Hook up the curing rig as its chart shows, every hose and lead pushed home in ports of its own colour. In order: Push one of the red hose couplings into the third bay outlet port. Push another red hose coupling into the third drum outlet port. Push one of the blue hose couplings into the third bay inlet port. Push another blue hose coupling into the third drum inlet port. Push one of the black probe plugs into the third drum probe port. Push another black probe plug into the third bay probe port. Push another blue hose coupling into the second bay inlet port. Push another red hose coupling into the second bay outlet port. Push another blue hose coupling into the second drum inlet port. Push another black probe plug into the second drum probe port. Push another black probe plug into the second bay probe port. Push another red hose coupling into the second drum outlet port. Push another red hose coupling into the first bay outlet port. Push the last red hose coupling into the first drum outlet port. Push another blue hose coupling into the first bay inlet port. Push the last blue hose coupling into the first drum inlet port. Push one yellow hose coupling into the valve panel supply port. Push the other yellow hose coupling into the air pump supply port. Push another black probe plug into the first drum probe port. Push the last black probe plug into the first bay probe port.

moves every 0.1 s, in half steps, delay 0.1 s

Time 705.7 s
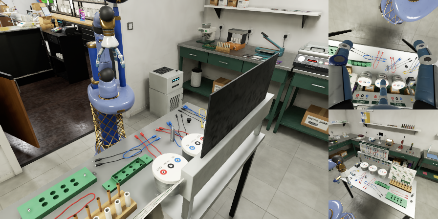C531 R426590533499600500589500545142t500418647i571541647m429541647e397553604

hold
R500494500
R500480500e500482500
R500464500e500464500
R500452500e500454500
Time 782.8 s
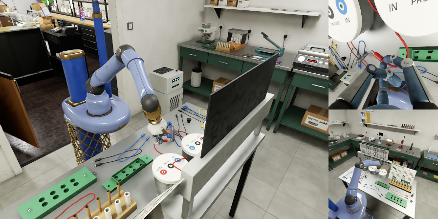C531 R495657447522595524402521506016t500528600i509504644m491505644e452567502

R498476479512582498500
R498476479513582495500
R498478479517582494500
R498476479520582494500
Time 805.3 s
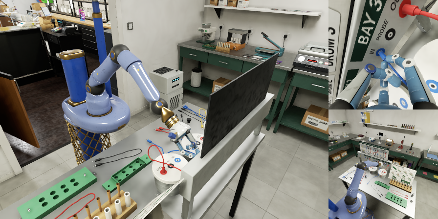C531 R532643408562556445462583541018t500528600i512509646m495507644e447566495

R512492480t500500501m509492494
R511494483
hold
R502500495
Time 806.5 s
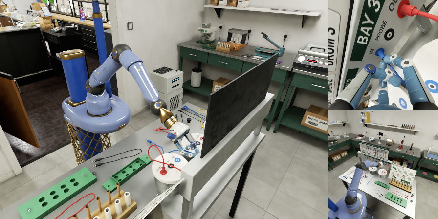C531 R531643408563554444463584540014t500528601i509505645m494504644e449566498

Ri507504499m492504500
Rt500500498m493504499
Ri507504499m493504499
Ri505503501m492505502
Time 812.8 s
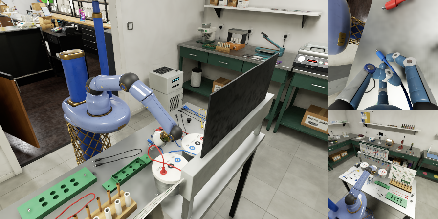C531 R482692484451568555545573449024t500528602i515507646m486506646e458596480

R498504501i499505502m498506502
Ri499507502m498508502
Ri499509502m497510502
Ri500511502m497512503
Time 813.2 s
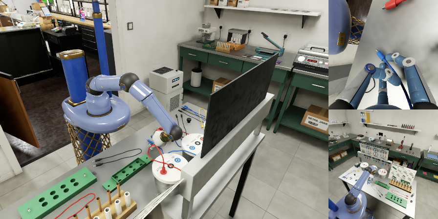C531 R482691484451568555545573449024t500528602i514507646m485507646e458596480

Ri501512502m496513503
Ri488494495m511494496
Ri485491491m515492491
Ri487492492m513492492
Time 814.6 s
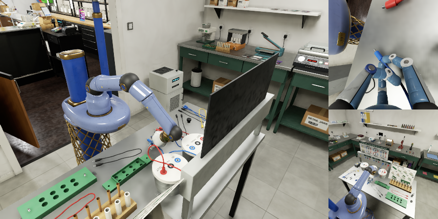C531 R481691483451568555545573449015t500528602i508502643m491501643e457595480

R499424446479498481500
R512422440472498472500
R521428440465498466500
R526436442460498462500
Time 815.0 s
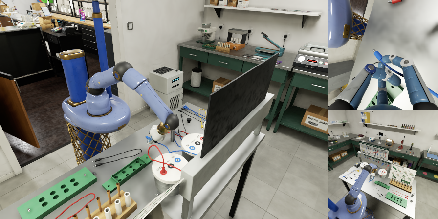C531 R482676472463583542556556439015t500528602i508501643m491501643e448576484

R526442446459496460500
R527448448457496459500e442426541
R530450449456498458500
R530454449456498458500
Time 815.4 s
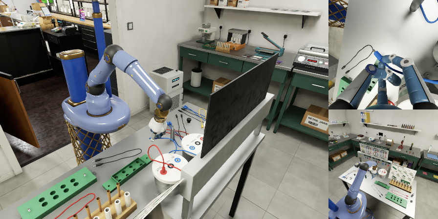C531 R488665459488598514569518429015t500528602i509501643m491501643e436560493

R532456450456496458500
R534458449456496458500
R535460446456498458500
R536462443456498458500
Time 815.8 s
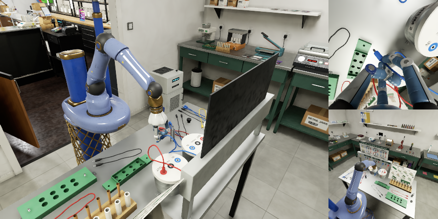C531 R495657449514598486570481431015t500528602i509501643m491501643e430553499

R540462441458498458500
R546464436459498460500
R548472432464496465500
R549490434472496472500
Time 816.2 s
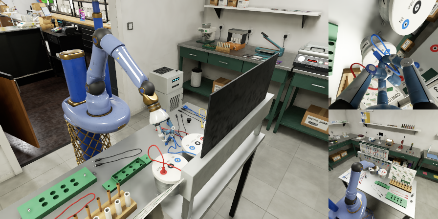C531 R505648434543579457558439446015t500528602i508501643m491501643e428551504

R543506440481500481500
R527518461488500490500
R511520483
R502516495
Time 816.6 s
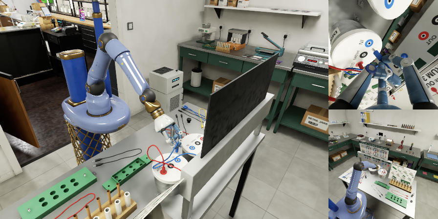C531 R513648423552569449552427455015t500528602i508501643m491501643e434555501

R501510497
R502506499
hold
hold
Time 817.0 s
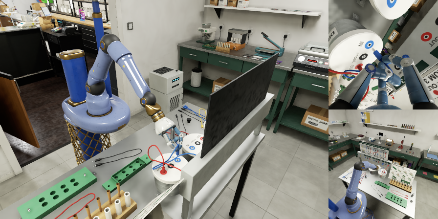C531 R513650423552568449551427455015t500528602i508501643m491501643e436556500

hold
R500516504494500497500
R499524507488500495500
R501522506489500497500
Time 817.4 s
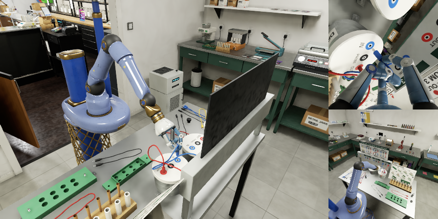C531 R513652424553566447550425457015t500528602i508501643m491501643e437556501

R500512500
R500508496
R500508496
R500506496
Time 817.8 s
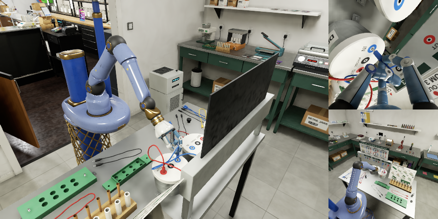C531 R513655423554564445550423460015t500528602i508501643m491501643e442558503

R501506497
R502508499
R501508502
R498506501
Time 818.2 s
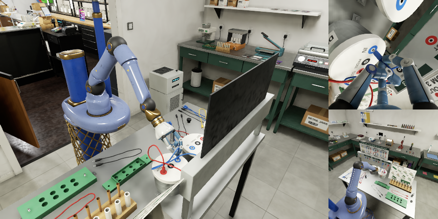C531 R513656423554564445550423460014t500528602i508501643m491501643e442559503

hold
hold
hold
R500506500510502506500
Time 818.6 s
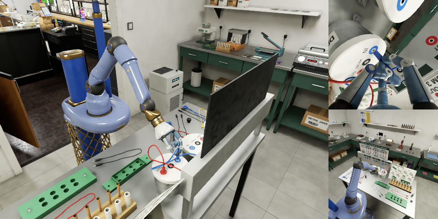C531 R513656423554563445549423460015t500528602i508501643m491501643e443559503

R500506500518504513500
R499506498523506518500
R500506500525506518500
R500510500525506518500
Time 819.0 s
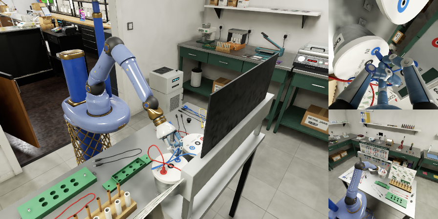C531 R513657423545576453555435448015t500528602i508502643m491502643e439559497

R499512498524504517500
R498518501516502510500
R496522502t500500498
R497524506
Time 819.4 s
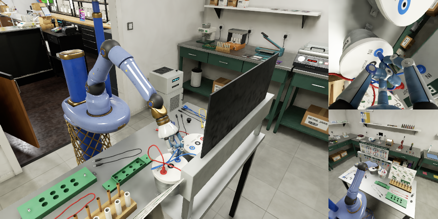C531 R512659424539583460558444440016t500528602i508505643m491504643e437561493

R497522506t500500499i489494493m511495494
R497520506
R498516505t500500502i489492493m511492494
R501508502i489493493m511493494
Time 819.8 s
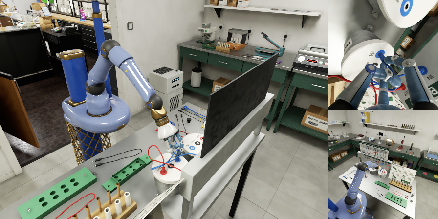C531 R512660424539583460557444440018t500528601i509507643m490507644e437561493

R503500496
R503492496
R503490496t500500498
R502490499m510497495
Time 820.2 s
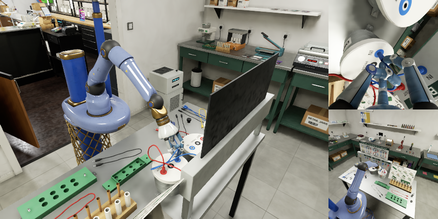C531 R513659423538584461558445440015t500528602i509503643m491502643e437561492

Ri488497493m511498495
Rm511498494
Ri488497493m512497494
Rt500500501i505503500m496503499
Ri507505499m493505499
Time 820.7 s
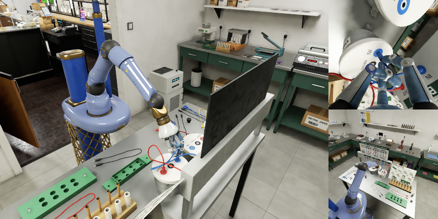C531 R513658423538584461558445440015t500528600i509501642m490501643e437561492

Rt500500502
Ri509506502m492506501
Ri504504504m497504503
Rt500500498i500502503m500502503
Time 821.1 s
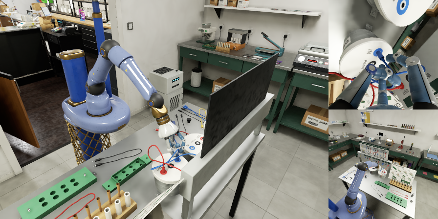C531 R513658423538584461558445440029t500528602i518508643m482508644e437561493

Ri497500503m502501503
hold
Ri499500501m502500500
Rm502500500
Rt500500501m501500500
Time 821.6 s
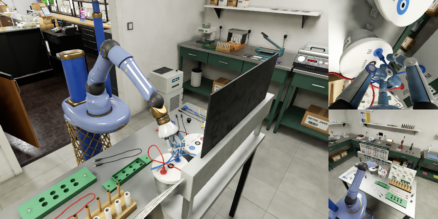C531 R513658423538584461558445440026t500528601i515508646m485509646e437561493

hold
Rt500500502
R498498501
R487486509
R470472520499500503500
R441470530497494515500
R418478538492488529500
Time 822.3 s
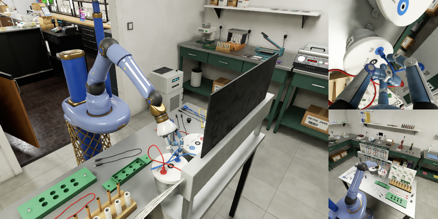C531 R510655425538584461558445440026t500528602i515508646m485509646e434558495

R407494537491480543500e472470541
R408506536489476553500e483480533
R412516530492474558500e497490524
R415520528494472562500
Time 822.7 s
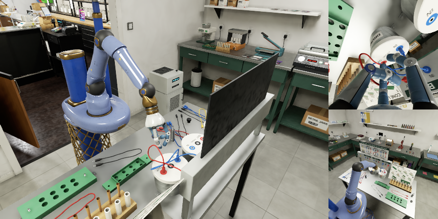C531 R489653434517589458581464454026t500528602i515509646m485509646e428551505

R421524525499472564500
R422526522503472566500
R425530521507470566500
R425532521512470566500
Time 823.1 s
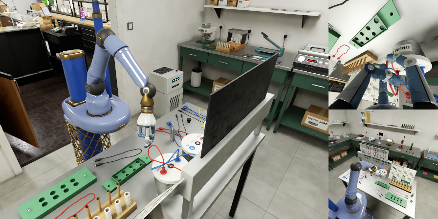C531 R472658439485590459596503473026t500528602i515509646m485509646e431552505

R425534521515472564500
R425536521520474564500
R424540519523476562500
R422544520526478559500
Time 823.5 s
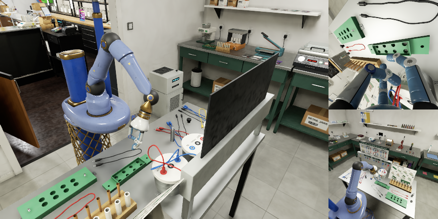C531 R456665444455582463588547496026t500528602i515509646m485509646e438557501

R418550520526480554500
R417554518526484550500
R424558514522488538500
R438556510515492524500
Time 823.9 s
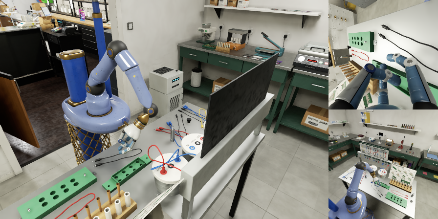C531 R438675448432567470565574518026t500528603i515509646m485509646e446566495

R458542506508496512500
R479528502
R491516500
R496508500500500500500
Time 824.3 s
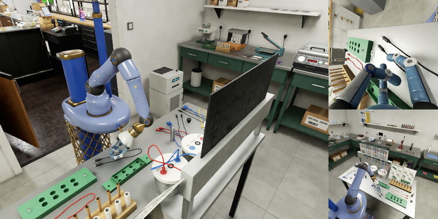C531 R431683449428563471559578523026t500528602i515509646m485509646e448570492

hold
hold
R500500500
hold
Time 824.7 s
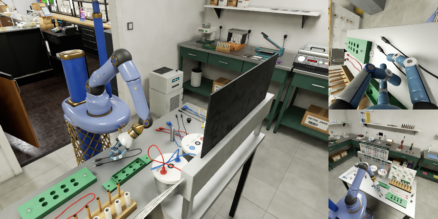C531 R430683449428563471559578523026t500528602i515509646m485509646e449571491

hold
R482510491500498500500
R465520480500496500500
R455524474500496500500
R457524477500496500500
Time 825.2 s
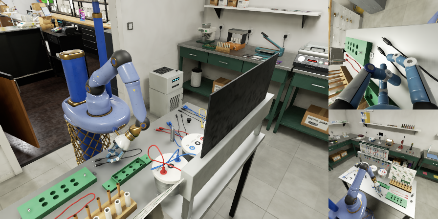C531 R424687446428563470558578525026t500528602i515509646m485509646e448572489

R468524485
R482522491
R493518495
R496512497
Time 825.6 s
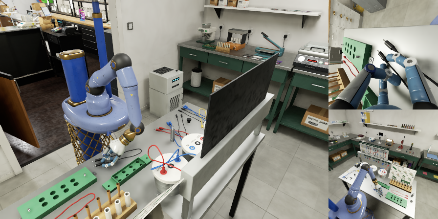C531 R420691444429563470558578525024t500528602i515506646m485507646e449575486

R497510499i500504502m499503502
Ri500508503m499507503
Ri500512504m498512504
Ri500516504m497516504
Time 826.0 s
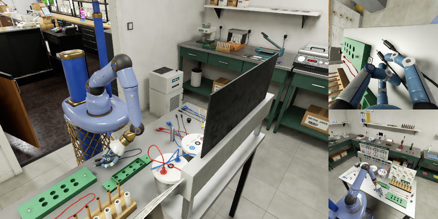C531 R420691444429563469558578525022t500528603i514504645m486504646e449575486

Ri499516504m500516504
Rt500500499i482497491m518496491
Rm518496490
Ri486497492m514497492
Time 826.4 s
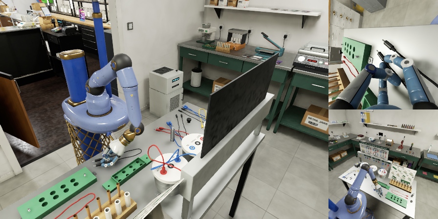C531 R420692444429563469558578525014t500528602i508503643m491503644e449576486

Rt500500501i491502497m509502497
Ri492504497m508504498
Ri492504498
Rt500500498i492503497m507504498
hold
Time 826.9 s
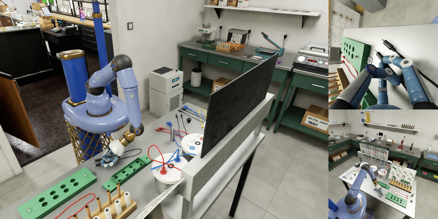C531 R419692444429563469558578525015t500528601i508503643m491503644e449576486

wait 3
R502480499
R503454501499500498500
R505418506495500496500t500500502i491500495m509500496
R511392512494502492500i488497494m512497494
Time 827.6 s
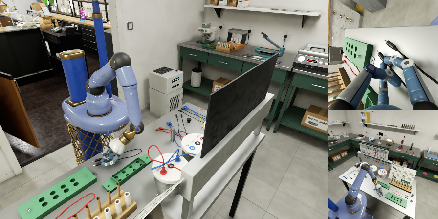C531 R420686444429564469559577525017t500528601i507506644m491507645e445568490

R519378519493502490500i487497492m514496492
R524376524491504487500t500500498i486497492m515496492
R527378526490506485500i485497491m515496491
R531380529489506483500m516497491
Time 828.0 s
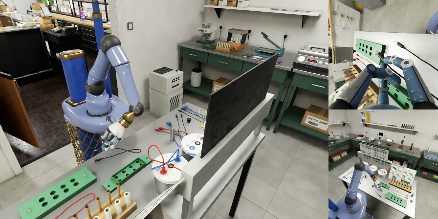C531 R424661448435568466566573519015t500528601i507505643m491506644e429551506

R534382532488506481500
R539382536487506480500
R539384536488508477500
R542386537488508477500
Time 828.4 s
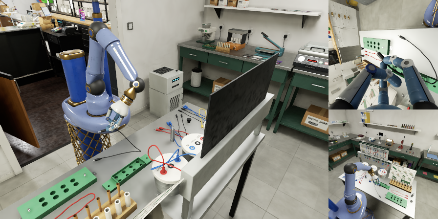C531 R432637454444573462576564510015t500528600i507505643m492505644e413543521

R544386538489510474500
R545390540489510474500
R548390541490510472500
R548392541490510472500
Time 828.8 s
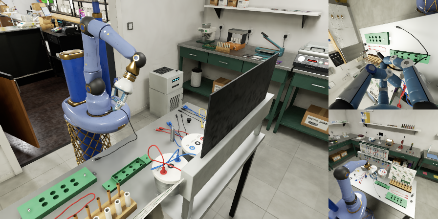C531 R442614462456579458587549501015t500528600i507505643m492505644e402540530

R551392541489512470500
R552394540491512469500
R555396541492512468500
R557398540492512468500
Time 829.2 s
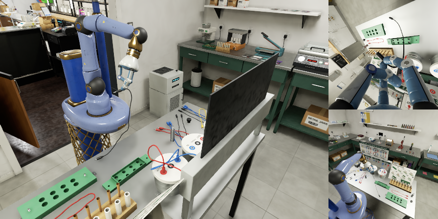C531 R451595469469584455595531492015t500528600i507505643m492505644e398540534

R560400541494512467500
R564402541495512464500
R575412536495514464500
R583430525496514466500
